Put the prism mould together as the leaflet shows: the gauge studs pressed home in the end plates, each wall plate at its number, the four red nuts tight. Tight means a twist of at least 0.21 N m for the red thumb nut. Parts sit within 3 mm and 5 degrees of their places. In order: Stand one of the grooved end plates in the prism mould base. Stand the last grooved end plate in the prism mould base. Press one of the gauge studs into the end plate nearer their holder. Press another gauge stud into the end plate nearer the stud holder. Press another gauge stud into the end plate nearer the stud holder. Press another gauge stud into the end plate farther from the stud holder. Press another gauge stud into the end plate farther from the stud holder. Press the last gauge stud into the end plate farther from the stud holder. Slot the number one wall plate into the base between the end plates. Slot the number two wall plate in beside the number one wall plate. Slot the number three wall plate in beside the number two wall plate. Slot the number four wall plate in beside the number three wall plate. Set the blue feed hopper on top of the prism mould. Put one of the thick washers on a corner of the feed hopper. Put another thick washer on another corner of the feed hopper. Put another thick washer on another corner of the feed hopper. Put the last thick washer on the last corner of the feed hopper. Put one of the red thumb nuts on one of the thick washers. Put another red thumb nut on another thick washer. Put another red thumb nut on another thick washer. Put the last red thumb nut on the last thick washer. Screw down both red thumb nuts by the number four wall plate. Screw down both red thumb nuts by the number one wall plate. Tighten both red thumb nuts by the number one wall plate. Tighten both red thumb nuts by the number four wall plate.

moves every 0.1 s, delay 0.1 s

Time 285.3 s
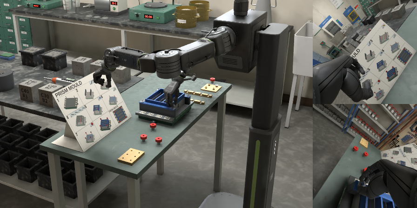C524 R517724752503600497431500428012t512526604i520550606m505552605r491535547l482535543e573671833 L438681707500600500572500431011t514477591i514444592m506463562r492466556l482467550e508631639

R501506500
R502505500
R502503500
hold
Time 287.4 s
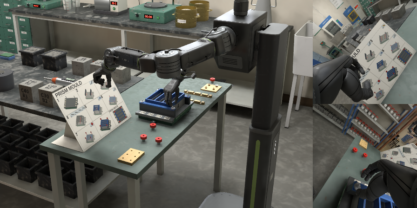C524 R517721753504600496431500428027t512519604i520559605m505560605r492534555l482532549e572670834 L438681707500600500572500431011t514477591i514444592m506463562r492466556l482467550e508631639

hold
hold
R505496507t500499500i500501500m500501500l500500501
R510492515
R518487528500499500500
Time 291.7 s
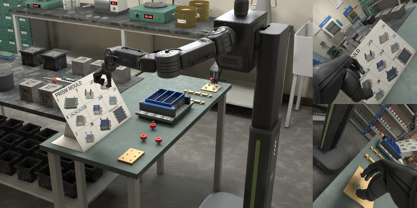C524 R590739872500600500451500413029t512519604i520560605m505561605r492534555l482532550e634642858 L438681707500600500572500431011t514477591i514444592m506463562r492466556l482467550e508631639

R501504500
R500508500
R500513500
R500515500t500503500i500498500m500497500
R501513500t500505500i500496500m500495500
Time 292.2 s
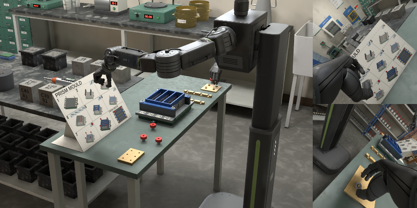C524 R589742872500600500451500413029t512519604i520560605m505561605r492534555l482532550e632645858 L438681707500600500572500431011t514477591i514444592m506463562r492466556l482467550e508631639

R501509499t500505500m500495500
R501505499t500505500i500496500m500495500
Rt500504500i500496500m500495500
Rt500504500i500496500m500495500
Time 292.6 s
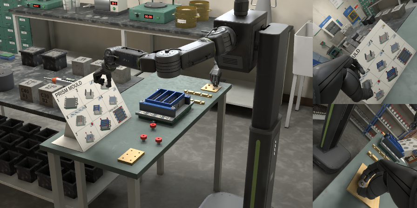C524 R589745872500600500451500413018t512524605i520556605m505554605r492534555l482532550e630647857 L438681707500600500572500431011t514477591i514444592m506463562r492466556l482467550e508631639

Rt501500500i500496500m500499500
Rt500499500i500496500
Rt500502499i500501500m500498499
R501499500t500508498i500499499m500496498r500500499l500501499
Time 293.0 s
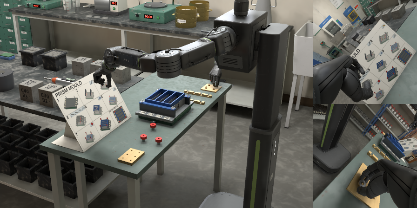C524 R589745872500600500451500413016t513524605i520552605m505553606r492534555l482532550e630647857 L438681707500600500572500431011t514477591i514444592m506463562r492466556l482467550e508631639

R501497500t501510497m500495498r500500497l501500498
R499491498t500508498i499497499l501500498
R497483494l501500498
R493474487r500500498l500500498
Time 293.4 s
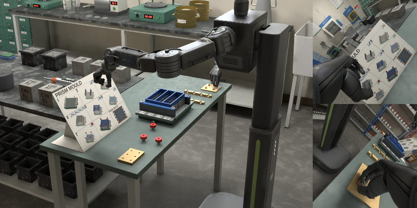C524 R589744872500600500451500413013t513526604i520553605m505552605r492534553l482533548e632645857 L438681708500600500572500431011t514477591i514444592m506463562r492466556l482467550e508631639

R487466478r500500498l500500498
R481460468
R475457460t500508498i500496499r500500498l500501498
R472457455t500509498i500495499r500500498
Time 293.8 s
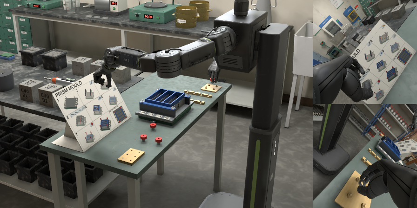C524 R585733865500600501451501413013t513526604i520553605m505552605r492534551l482533546e639637857 L438681707500600500572500431011t514477591i514444592m506463562r492466556l482467550e508631639

R470459451m500495499r500500498l500501498
R469465449i499495499r500501498
R467474446t501509497m500495498
R465484443l500501499
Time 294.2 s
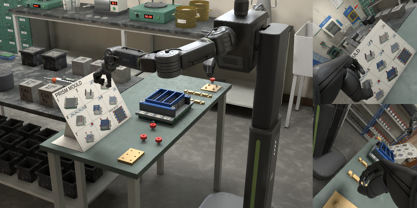C524 R574720849500600501451501413013t512526604i520552605m505552606r492534548l482534544e641634857 L438681707500600500572500431011t514477591i514444592m506463562r492466556l482467550e508631639

R464492441
R463496440r500501499e470512508
R463498439e464514508
R463499439
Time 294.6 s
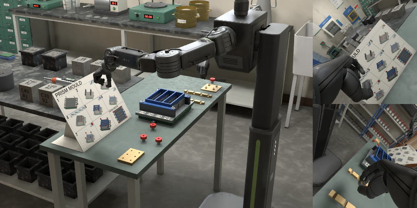C524 R562718830501600500451501413012t512527604i520553605m505551605r492535548l482535543e633638859 L438681707500600500572500431011t514477591i514444592m506463562r492466556l482467550e508631639

R463501438
R463502439
R463503439
R466505443
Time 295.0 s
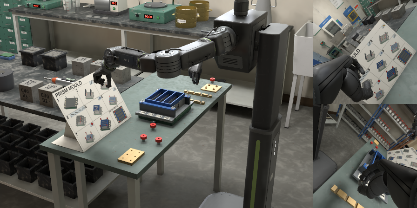C524 R551718812501600500451501413012t512527604i520553605m505551605r492535547l482535543e621643860 L438681707500600500572500431011t514477591i514444592m506463562r492466556l482467550e508631639

R471508450
R478509462
R486509476
R494507488
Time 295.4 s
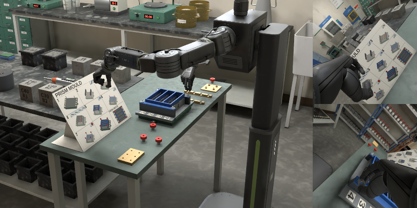C524 R540721794501600500452500413012t512527604i520553605m505551605r492535547l482535543e603651857 L437682707500600500572500431011t514477591i514444592m506463562r492466556l482467550e508631639

R499505495t502507498m500497499r499501499
Rt501506499i499496498m500498499r499501500
Rr500500501
Rl500500501
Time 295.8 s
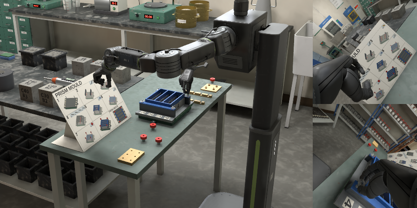C524 R539723792500600500451500413013t512526604i520553605m505551605r491536547l482535543e602653857 L438681707500600500572500431011t514477591i514444592m506463562r492466556l482467550e508631639

hold
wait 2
R501499501
R501499502
hold
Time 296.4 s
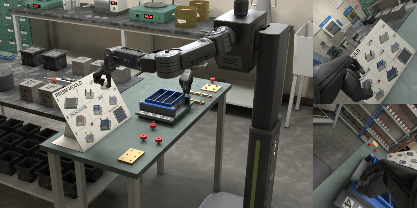C524 R539722792500600500451500413013t512526605i520553605m505551605r492536548l481535544e602653857 L438681707500600500572500431011t514477591i514444592m506463562r492466556l482467550e508631639

hold
hold
R502500500
R502501500500500499500
R501503500
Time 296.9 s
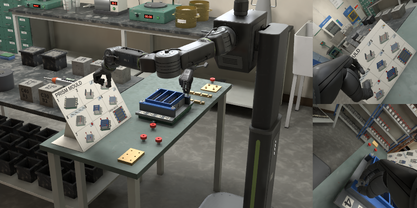C524 R539723792500600500451500413013t512526605i520553605m505550605r492536548l481535544e602653857 L438681707500600500572500431011t514477591i514444592m506463562r492466556l482467550e508631639

R501504500500500498500
R500506500
R501506500
R501506500
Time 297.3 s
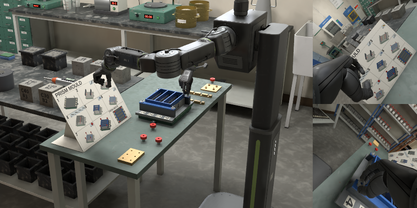C524 R538724792502600500451501413013t512526605i520553605m505550605r492536548l481535544e601653856 L438681707500600500572500431011t514477591i514444592m506463562r492466556l482467550e508631639

R501506500
R501505500
R501504500
hold
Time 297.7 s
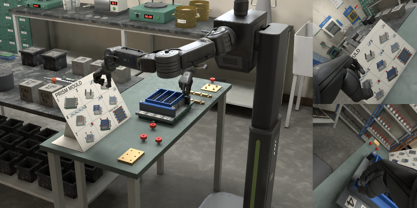C524 R538726792502600500451501413013t512526605i520553605m505550605r492536548l481535544e601654856 L438681707500600500572500431011t514477591i514444592m506463562r492466556l482467550e508631639

hold
Rt502507498m500499500
hold
hold
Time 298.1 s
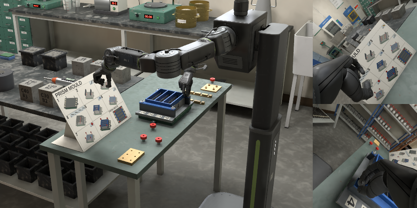C524 R538727792502600500451501413013t513527604i520553605m505551605r492536548l481535544e601654856 L438681707500600500572500431011t514477591i514444592m506463562r492466556l482467550e508631639

R501500500t500503500i500498500m500499500
R501501500t499500500i500499500
Rt500499500i500501500m500501500
Rt500498500m500502500
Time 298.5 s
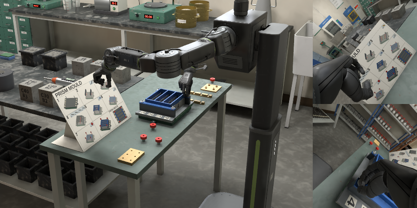C524 R538727792502600500451501413014t512525605i520554605m505551605r492536548l481535544e601655856 L438681707500600500572500431011t514477591i514444592m506463562r492466556l482467550e508631639

Rt500498500i500502500m500503500
R502499501t500497500i500503500m500504500
R501498500t500495500i500505500m500508500r500499502l500500501
R501497500i500503500m500509500r500498503l501498504
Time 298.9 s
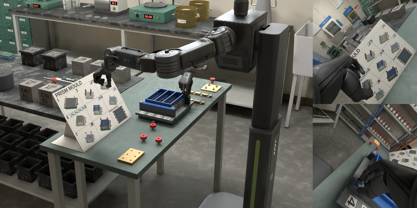C524 R538727792502600500451501413022t512522605i520557605m505555605r492535549l481535544e601654856 L438681707500600500572500431011t514477591i514444592m506463562r492466556l482467550e508631639

R501493500m500505500r500497503e498494502
R501488500m500501500r500499504l500500503
R501485500l500500501
R501485500r500501503l500500501
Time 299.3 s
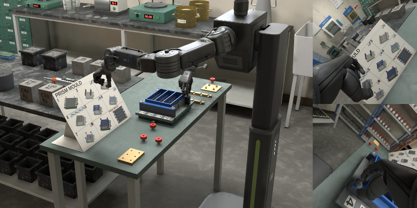C524 R538724792502600500451501413027t512519605i520559605m505560605r492533553l482534548e601653856 L438681707500600500572500431011t514477591i514444592m506463562r492466556l482467550e508631639

R502489500l501499502
Rl500500501
Rr500500501l500500501
hold
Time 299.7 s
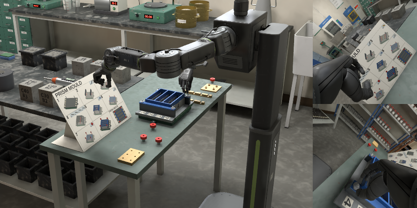C524 R539721792502600500451501413027t512519605i520559605m505560605r492534555l482533550e601651857 L438681707500600500572500431011t514477591i514444592m506463562r492466556l482467550e508631639

hold
R501494501
R501488503500501500500
R501480511500505500500
R500475522500509500500
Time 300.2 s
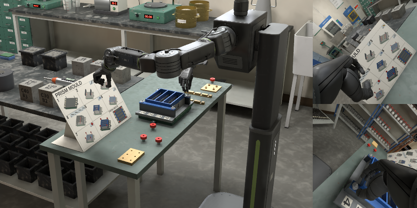C524 R538718793502600500450501413027t512519605i520559605m505560605r492534555l482533550e603650858 L438682707500600500572500431011t514477591i514444592m506463562r492466556l482467550e508631639

R500473536500515500500
R500474549500520500500
R500475557500524500500
R500476561500525500500
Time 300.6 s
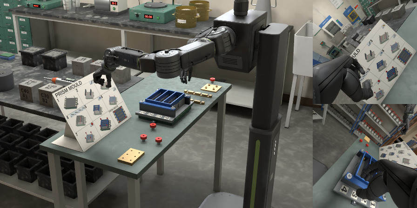C524 R538709808502600499433501425027t512519605i520559605m505560605r492534555l482533550e613643860 L438681707500600500572500431011t514477591i514444592m506463562r492466556l482467550e508631639

R500476562501526500500
R500476563501526500500
R499477563501526500500
R499476563501526501500
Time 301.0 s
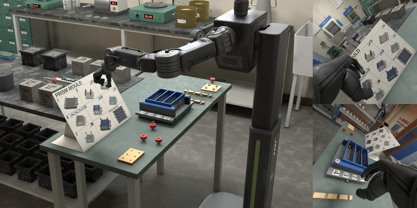C524 R537701828502600499414501448027t512519605i520559605m505560605r492534555l482533550e625637861 L438681707500600500572500431011t514477591i514444592m506463562r492466556l482467550e508631639

R499477563501526501500
R500476563501526500500
R500476563501526500500
R500476562501525500500
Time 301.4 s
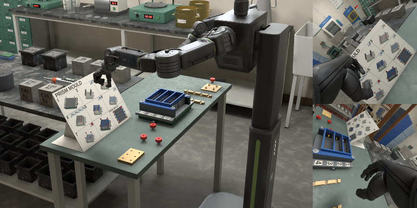C524 R537694849502600499403501476027t512519605i520559605m505560605r492534555l482533550e631633860 L438681707500600500572500431011t514477591i514444592m506463562r492466556l482467550e508631639

R500477562501526501500
R499477562501525501500e500492501
R499477561501525501500
R500478557501524500500
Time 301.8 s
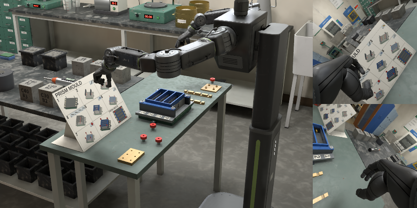C524 R536686870501600499400501505027t512519605i520559605m505560605r492534555l482533550e632631860 L438681707500600500572500431011t514477591i514444592m506463562r492466556l482467550e508631639

R500482546501519500500
R500487533501514500500
R500493519501508500500
hold
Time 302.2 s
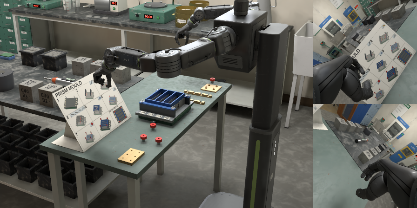C524 R536681883501600499403501523027t512519605i520559605m505560605r492534555l482533550e631630860 L438681707500600500572500431011t514477591i514444592m506463562r492466556l482467550e508631639

hold
hold
R501499499
hold
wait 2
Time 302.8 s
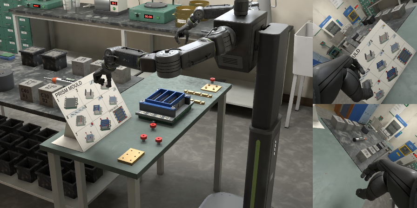C524 R536681884501600500403501524027t512519605i520559605m505560605r492534555l482533550e631630860 L438681707500600500572500431011t514477591i514444592m506463562r492466556l482467550e508631639

R501499499
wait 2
Lt500501501i500499502m499500501
Lt501506507i500493509m499500510
Lt500517513i500480513m498488530
Lt501528512i504473510m499469540
Lt500527505i505479504m501451531
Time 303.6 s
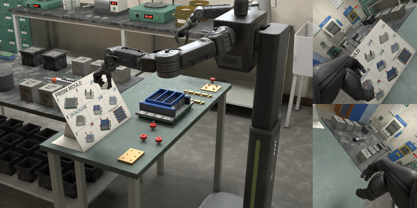C524 R536681884501600500403501524027t512519605i520559605m505560605r492534555l482533550e631630860 L438681707500600500572500431043t515493604i515423605m504453592r492466556l482467550e508631639

Lt498517499i505491500m501464514
Li503495499m502476501
hold
Lm500494499
